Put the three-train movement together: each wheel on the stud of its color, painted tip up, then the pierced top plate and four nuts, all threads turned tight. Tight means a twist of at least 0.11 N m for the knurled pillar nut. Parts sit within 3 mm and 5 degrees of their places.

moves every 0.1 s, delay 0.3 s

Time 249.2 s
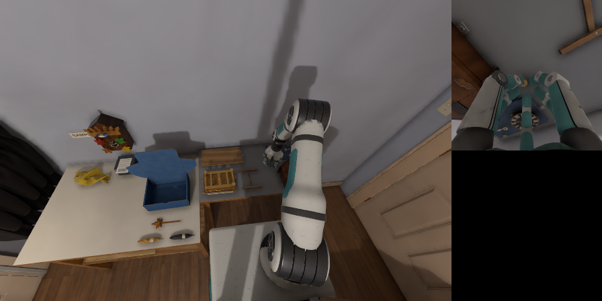C552 R571728403499600500476500597027t500479646i520494646m513517646r488517647l479493646e558582343

hold
hold
R500499499
hold
hold
hold
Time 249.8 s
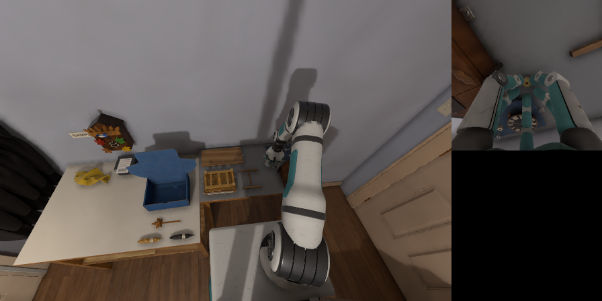C552 R573730404500600500469500595027t500479646i520494646m513517646r488517647l479493646e560585344

hold
R499499499
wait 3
R500506499
R500512499
R500512499
R500507499
R500503499
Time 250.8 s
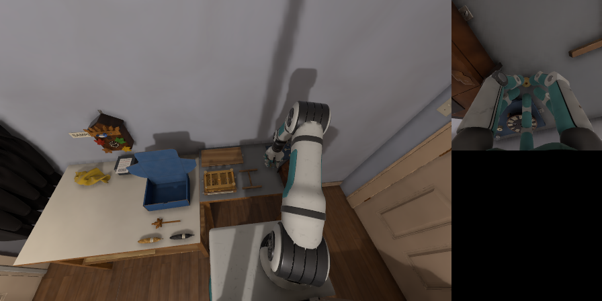C552 R573731404500600500469500595027t500479646i520494646m513517646r488517647l479493646e559586344

hold
hold
hold
Rt500503500i497501500m498498500r502497500l503501500
Rt500505500i496501500m498497500r503496500l504502500
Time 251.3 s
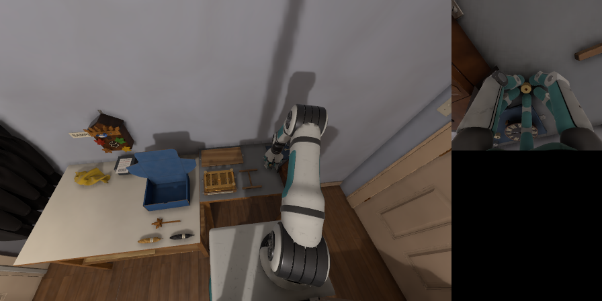C552 R573735404500600500469500595027t500479646i520494646m513517646r488517647l479493646e560589345

Ri496501500m498497500r503496500l504502500
Rt500505500i495501500m498497500r503495500l505502500
Rt500505500i495501500m497497500r503495500l505501500
Rt500501500i495502500m497497500r502497499l505501500
Rt500499500i499500500m497496500r500500499l501500500
Rt500499499i500500499m497496500
Rt500503499i496501498m499498499r503496498l504501498
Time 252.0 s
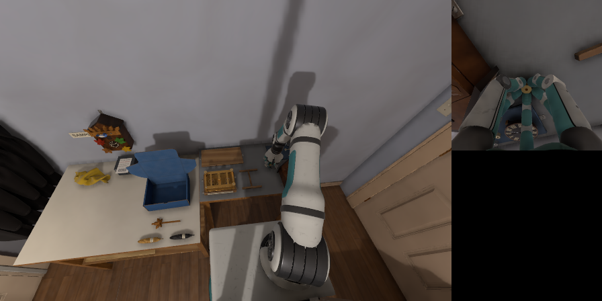C552 R573734404500600500469500595016t500485647i515495647m510514646r491513648l485495647e560589345

Rt500507497i491503496m497495496r506491496l509503496
Rt500510496i487505494m495492494r508489494l513504493
Rt500507496i490504494m495493495r506491494l511504494
R500498499
R500497499l510503495
R498492498500498501500i491504495
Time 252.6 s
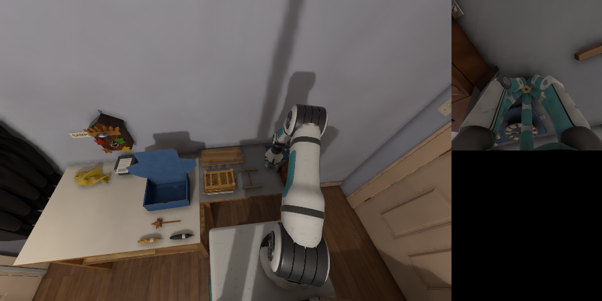C552 R573735404500600500469500595013t500485647i513495647m508511646r492512647l486496647e560589345

R495486496500494501500
R484481492500485500500
R469480485500471500500
R457480480500461500500
R452481477500456500500t500507497i490504495r506490494l511503494
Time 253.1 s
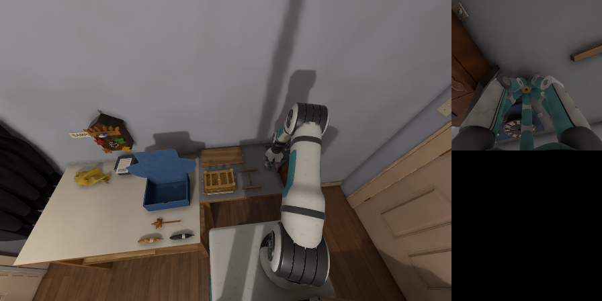C552 R572732403499600500465500594013t500485646i513495647m508511646r492512647l486496647e559586344

R451482476500454500500t500508496i489505494m495492495r507489493l512504493
R450483476500453500500t500509496i487505493m494491494r508488493l513504492
R450484476500453500500r508488492l514504492
R450485476500453500500r508487492
R451485475500453501500t500509495
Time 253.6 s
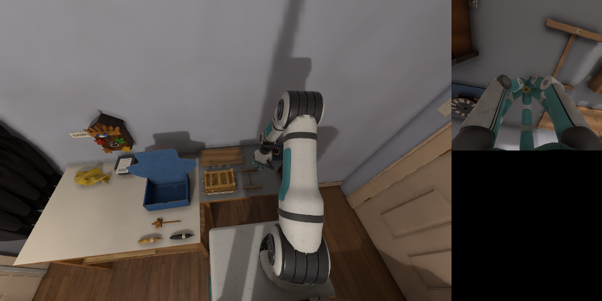C552 R550722393500600500413500549013t500486647i513495647m508511646r492512647l486496647e547572339

R451485475500453501500i487505492
R450486476500452500500
R450487476499452500500
R450488475499452500500
R450488475500453501500
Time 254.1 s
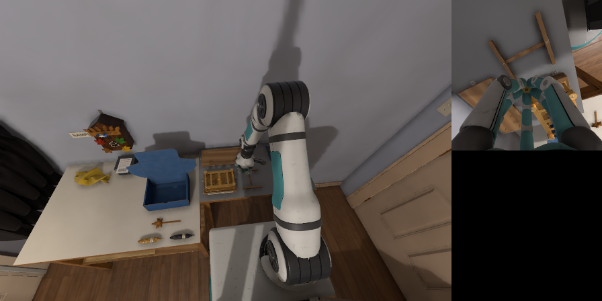C552 R523714380500600501407500463012t500486647i513496647m508511646r492512647l486496647e531562331

R450489475500452501500
R450490476500452501500
R453493477499454500500
R457495479500459500500
R465499483500466501500
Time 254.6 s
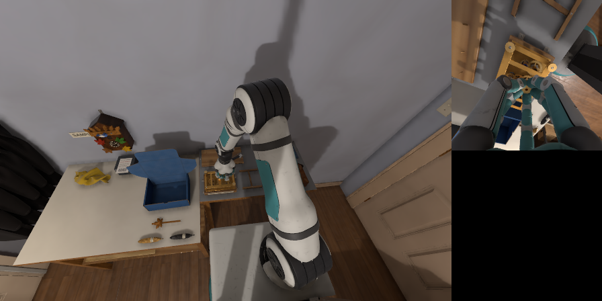C552 R495707368500600501471501404012t500486647i513496647m508511646r492512647l486496647e516556321

R475502487500475501500
R485503492499484501500
R494503496500493501500i488506492r509487491
R499503498500498501500
hold
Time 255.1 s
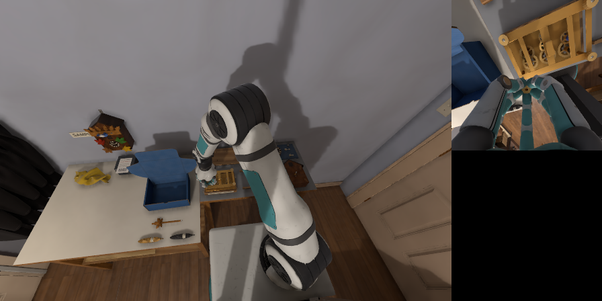C552 R474706358500600501539500408012t500486647i513496647m508511646r492512647l486496647e505556315

hold
hold
Rt500507496i490505494m496493495r507488492l511504493
Rt500506497i491504496m497494497r506489494l509503495
Rl510503495
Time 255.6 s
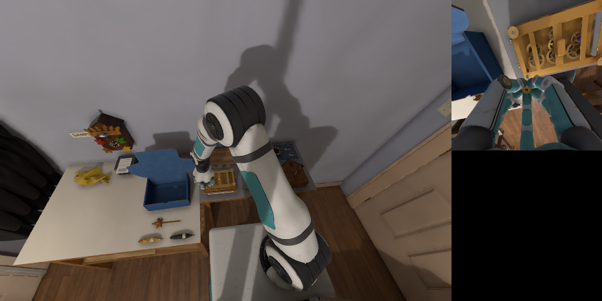C552 R472708357500600500546500411012t500486647i513496646m507511646r492512647l486496647e504557315

Ri491505495
Ri490505494m496494496
hold
hold
R502499499
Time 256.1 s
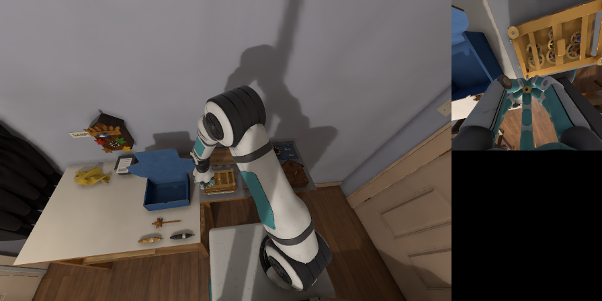C552 R472708357499600500545500411013t500486647i514496647m508512647r492512647l486496647e504557315

hold
Ri491504495r508489493
hold
hold
hold
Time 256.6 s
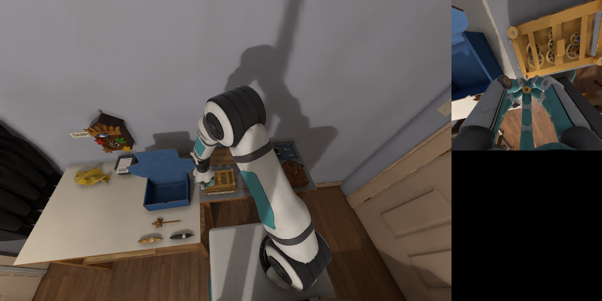C552 R472708357499600500545500411013t500486647i513496647m508512646r491512647l486496647e504557315

R502500500
R502502500
R501503499
R501504499
R501505499
R501505499
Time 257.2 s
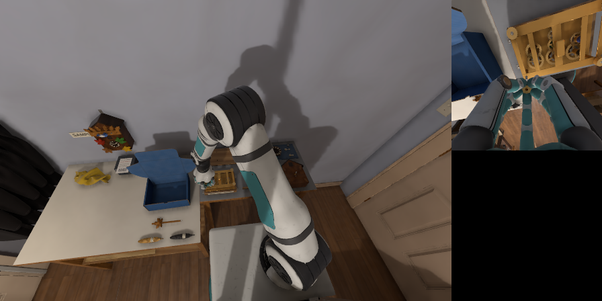C552 R472709357500600500545500411013t500486647i513496647m508512646r492512647l486496647e504558316

R501504499m497495497l510504495
R501504499
R501504499
R501504499
R501504500
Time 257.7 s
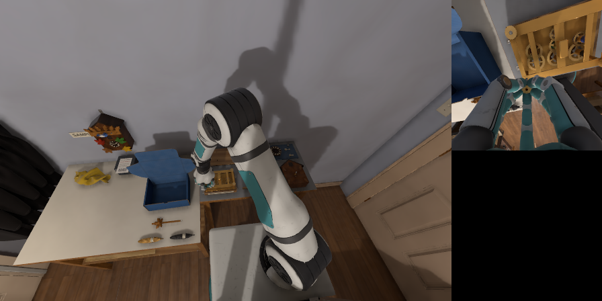C552 R472711357500600500545500411013t500486647i513496647m508512646r492512647l486496647e503559317

R501505500
R502505499
R502504499
R501504499
R501504499
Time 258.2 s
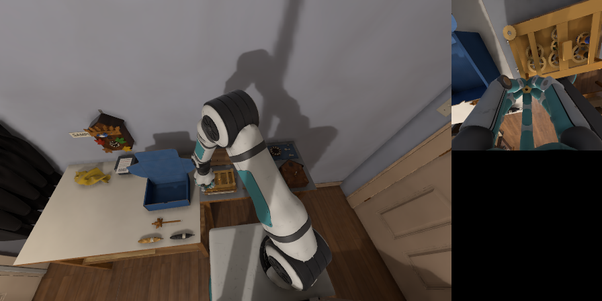C552 R472715357500600500545500411013t500486647i514496647m508512646r492512647l486496647e502562318

R501505499
R501503499
R501499499t501507496i488505493m496493496r508486491l511503493
Rt501508496l512503493
Rt501508496
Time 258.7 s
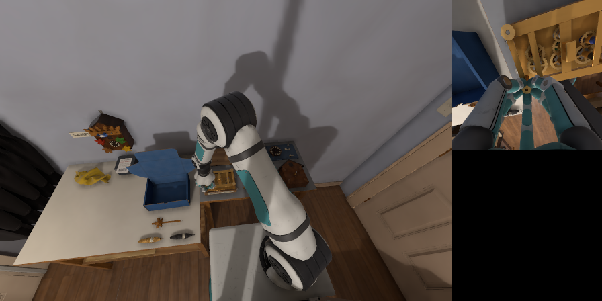C552 R472717357499600500545500411013t500486647i514496647m508512646r492513647l486497647e501563320

R502499499t501507496m495493496
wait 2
R502499499500511500500t501508496i487505492r509485490l512504493
R502499500500524500500t501508496m495492495l513504493
R501499500500538500500t501508495i487506492
R501499499500548500500t501508495r510485489
R501499499500553500500
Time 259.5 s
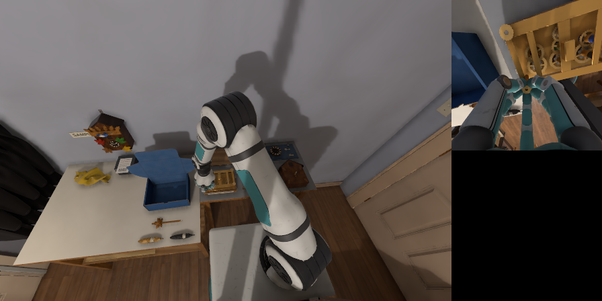C552 R472717357499600500540500408013t500486646i513496647m508512646r492512647l486496647e501563320

R501499500500553500500
R501499500500553500500
R501499500500554500500
R501499500500554500500
R502499500500554500500
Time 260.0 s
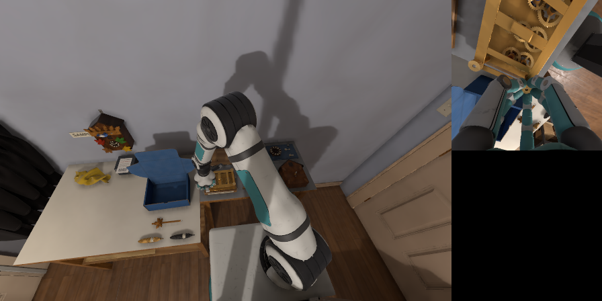C552 R472717357500600500457500410013t500486646i513496647m508511646r492512647l486497647e501563320

R502499500500553500500
R501499499500553500500t501508497i487507492m493493495r508484490l513502493
R501499499500554500500
R501499500500554500500
R501499500500554500500t501508496
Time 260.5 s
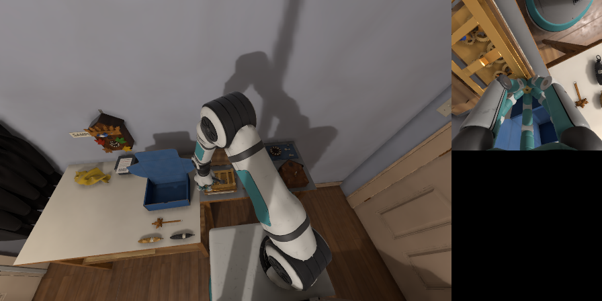C552 R472717357500600500401500487013t500486646i514496647m509512646r493513647l487497647e501563320

R501499500501554500500
R502499500501553501500t501508495m494492495r509485489
R502499500500553501500
R501499500500554500500
R501499500500554500500t501508495m494493495r509485490l512503493
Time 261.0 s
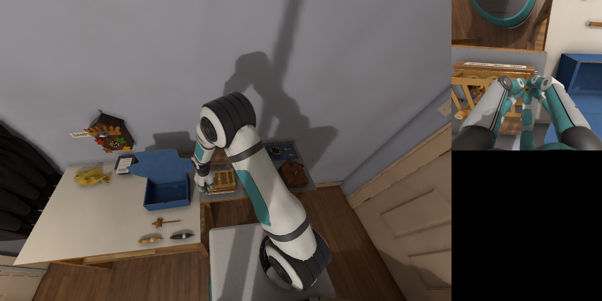C552 R472717357501600500436500576013t500486647i514496647m508512646r492512647l487496647e501563320

R501499499500554500500t501509495
R502499499500554500500t501509496
R501499500501553500500t501509496
R501499500501553501500t501509496m494494496
R501499499500554501500t501509495i486506491r509486490
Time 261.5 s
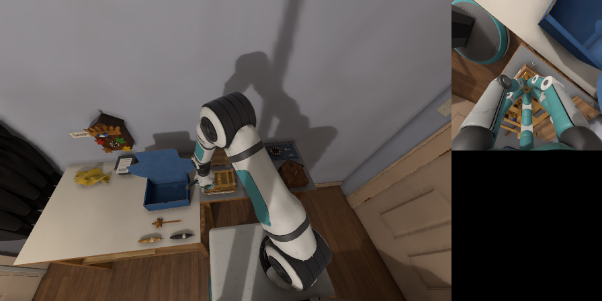C552 R472717357500600500529500596012t500486646i514496647m508511646r492512647l487496647e501564320

R501499500500554500500t502509495
R501499500500553500500t502509495
R501499499500553500500t502509495i486506492
R502499499500554500500t502508496r509485490
R502499499500550500500t502508496
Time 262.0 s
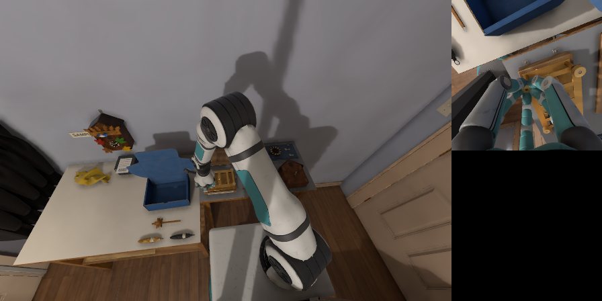C552 R472717357500600500596500528012t500486647i514496647m508511646r492512647l486496647e501564320

R501499499501531500500t502509496
R501499499501512500500t502509495
R501499500500502500500t502509495
Rt502509495
Rt502508495
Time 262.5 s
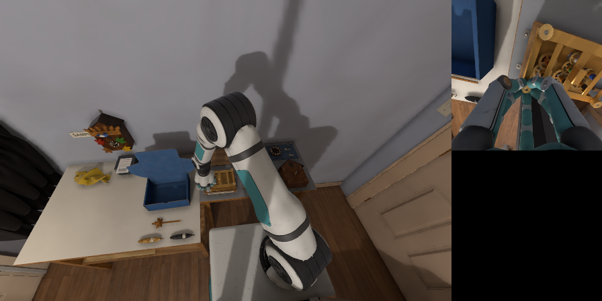C552 R472717357500600500584500445013t500486647i513496647m508512646r492512647l486496647e501563320

Rt501506497i490504494m496495497r507488493l510503495
R501499499500499500500t500502499i496501498m499498499r503496498l503501498
R501499499500497500500t500499500i501500500m500501500r500501500l499500500
R501499499500493500500
R501499499500487500500t500499500i501500500m501501500r500500499
R501500499500472500500r500500499l499500500
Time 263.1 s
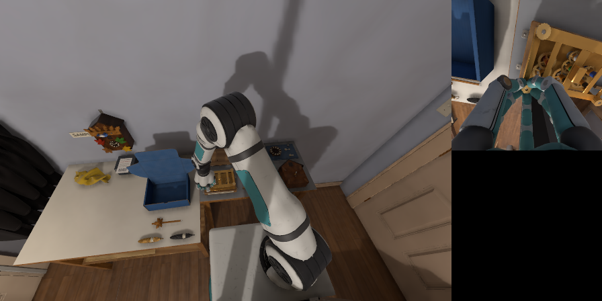C552 R472717357500600500583500445014t500485647i514496647m508512647r491513647l486496647e501564320

R502500499500457500500t500497500i503499500m502502500r498502500l497499500
R502499499500450500500t500496499i504499499m503503499r497504499l496499499
R501499499500449501500r498503500l496499499
R501499499500448501500i502499500m502501500l498499500
R501499499500448500500l500499500
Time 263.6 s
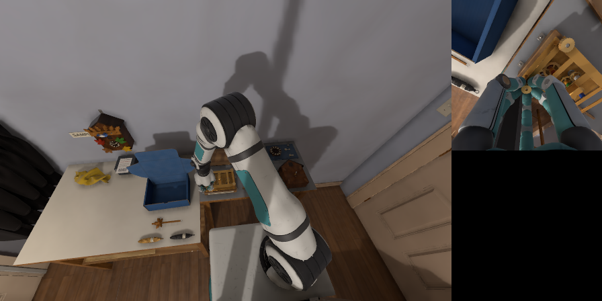C552 R472717357501600500600499492019t500483647i516496647m509514647r490514647l483495647e501564320

R501499499500448500500r500499500
R501499499500448500500t500501500r500499500
R501499500500449500500
R501499500500449500500
R501499499500448500500
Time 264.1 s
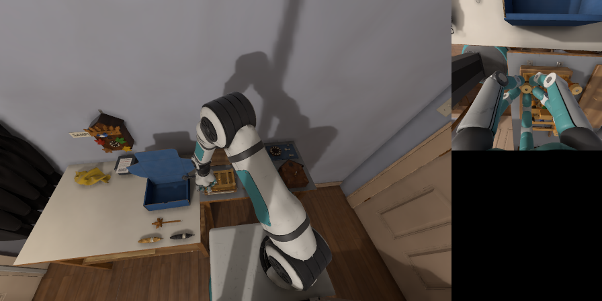C552 R472717357500600500564500577024t500480646i519494647m511516646r489516647l481494647e501564320

R501499499500448500500
R501498499500448500500
R501499499500449500500
R501499499500449500500
R501499499500448500500
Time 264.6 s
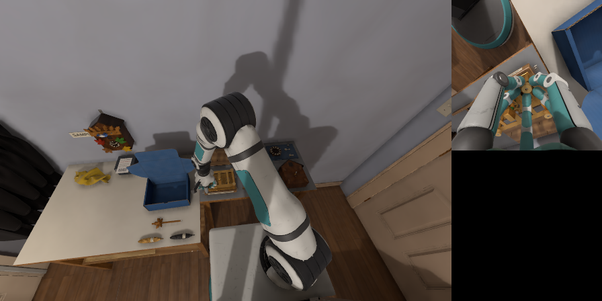C552 R472717357500600500473500596023t500481646i519494647m511516646r489516647l481494647e501564320

R501499499500448500500
R502499499500448500500
R502499499500448500500
R501499499500449500500
R501499499500449500500
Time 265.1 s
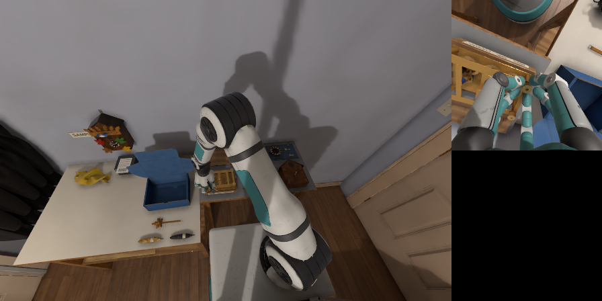C552 R472717357500600500406500533023t500481646i519494647m511516646r489516647l481494647e501564320

R501499499500448500500
R501499499500448500500
R501499499500448500500
R501499499500449500500
R501499500500449500500
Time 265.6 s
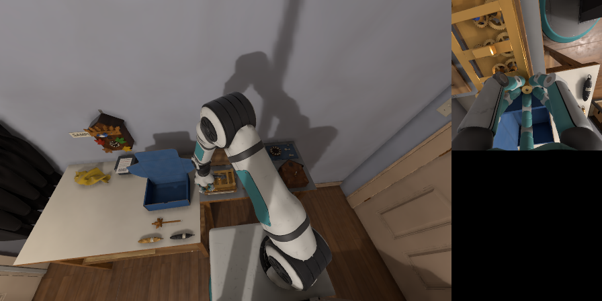C552 R472717357500600500419500441023t500481646i519494647m511516646r489516647l481494647e501564320

R501499500500448500500
R501499499500448501500
R501499499500449501500
R501499499500462500500
R501499499500482500500
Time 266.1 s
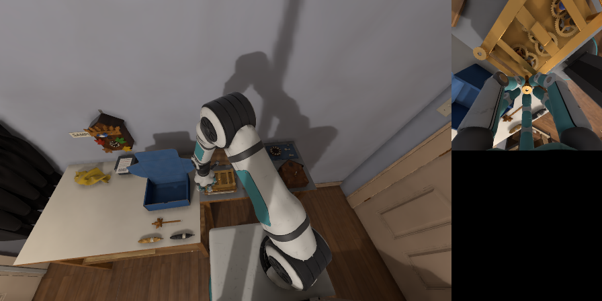C552 R472717357500600500502500400023t500481646i519494647m511516646r489516647l481494647e501564320

hold
hold
Ri499500500
R502499499501501500500t500503501i496501500m498497500r502497500l504501500
R501499499501503500500t500504501i494501500m497496500r503496500l505502500
R501499499500507500500t500505500i494502500r503496500l505502500
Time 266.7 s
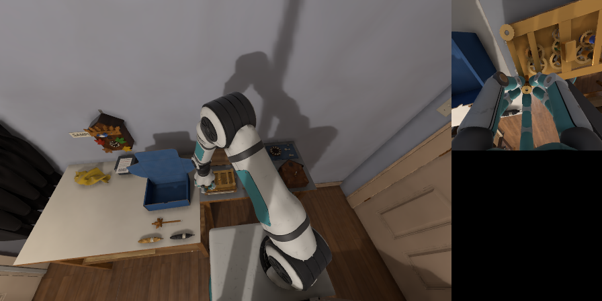C552 R472717357500600500544500410023t500481646i519494647m511516646r489516647l481494647e501564320

R501499499500513500500t500506500i494502500m497496500r503495500l505502500
R501499499500528500500t500501499i494502499m500500499r500499499
R501499499500543500500t500503498i495502497m497496498r503495497l505501497
R501500499500550500500t500507495i490503493m494492494r506491493l509502493
R501499499500552501500t500510495i487505491m491489493r508487492l513504492
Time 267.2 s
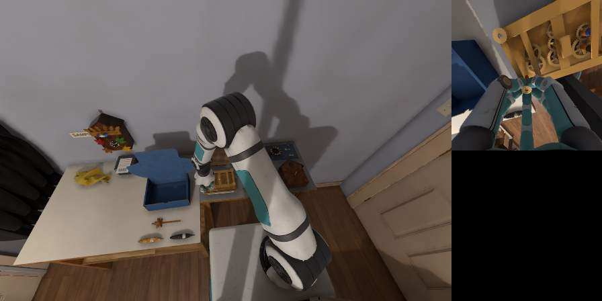C552 R472717357500600500530500404015t500485648i513496648m509513647r491513648l485496648e501564320

R501499499500552501500t500509495m492490493
R501498500500552500500r506488493
R501498500500552500500l512503493
R501498500500552500500t500508496
R501498500500552500500
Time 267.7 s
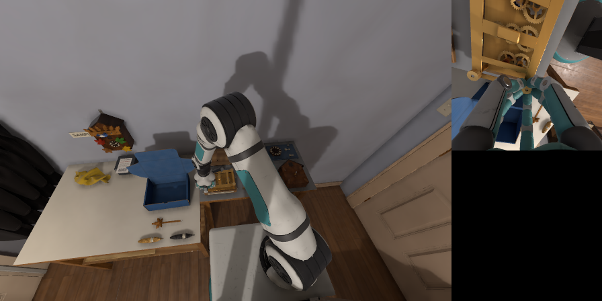C552 R472717357500600500441500419013t500486646i512495647m508512646r492513647l486496646e501564320

R501498500500551500500
R501498500501551500500
R501498500501552500500i488506493r505487493
R501498500500552501500
R501498500500552501500
